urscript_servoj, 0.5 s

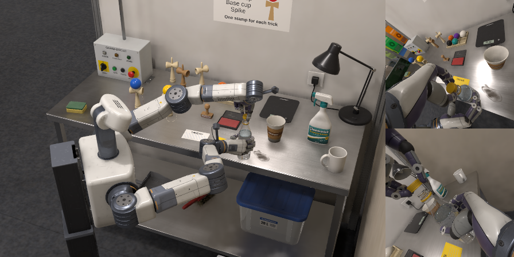R joints 94 -5 -110 78 -164 67 5, 682 192 115, 64 72 -29, 75 -66 0, 53, tips 16 13 124, 21 80 125, 4 81 125, -12 80 122, -27 75 109. L joints 113 3 -108 33 81 -115 107, 684 192 236, 0 0 -100, 0 -100 0, 24, tips 14 -27 124, 24 -65 125, 7 -66 125, -10 -43 56, -22 -42 51. Torso joints 638. Base. Camera -39 -1493 1504, 22 78 -59, 96 -28 -2
servoj([1.6461, -0.0844, -1.9194, 1.3544, -2.8649, 1.1702, 0.0811]) # right
rq_move(114) # right
set_thumb([0.016, 0.013, 0.124]) # right
set_index([0.021, 0.080, 0.125]) # right
set_middle([0.004, 0.081, 0.125]) # right
set_ring([-0.012, 0.080, 0.122]) # right
set_little([-0.027, 0.075, 0.109]) # right
servoj([1.9687, 0.0506, -1.8861, 0.5749, 1.4069, -2.0117, 1.8760]) # left
rq_move(192) # left
set_thumb([0.014, -0.027, 0.124]) # left
set_index([0.024, -0.065, 0.125]) # left
set_middle([0.007, -0.066, 0.125]) # left
set_ring([-0.010, -0.043, 0.056]) # left
set_little([-0.022, -0.042, 0.051]) # left
set_torso([0.638])
set_base([0.000, 0.000, 0.0000])

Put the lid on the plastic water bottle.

servoj([1.6421, -0.0851, -1.9203, 1.3510, -2.8607, 1.1663, 0.0805]) # right
rq_move(153) # right
set_thumb([0.017, 0.051, 0.114]) # right
set_index([0.020, 0.058, 0.121]) # right
set_middle([0.004, 0.068, 0.123]) # right
set_ring([-0.012, 0.076, 0.121]) # right
servoj([1.9550, 0.0725, -1.8791, 0.6183, 1.4046, -2.0038, 1.9071]) # left
rq_move(233) # left
set_thumb([0.016, -0.043, 0.120]) # left
set_index([0.023, -0.056, 0.123]) # left
set_middle([0.007, -0.059, 0.122]) # left
set_ring([-0.011, -0.043, 0.056]) # left
set_little([-0.021, -0.042, 0.051]) # left
